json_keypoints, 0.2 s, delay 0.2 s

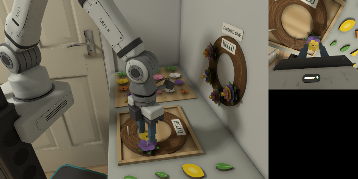R -26 -510 69, 0 -1 -100, -59 -81 1, 39. Base. Camera -473 -663 499, 81 33 -50, 33 -94 -8
{"arm": {"points": [-25.4, -509.6, 189.3, -8.5, -486.1, 69.1, -43.2, -534.2, 69.5]}, "base": [0.0, 0.0, 0.000]}

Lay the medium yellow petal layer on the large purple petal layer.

{"arm": {"points": [-25.7, -509.4, 165.4, -9.0, -486.2, 45.2, -43.3, -533.7, 45.6]}, "base": [0.2, 0.0, 0.000]}
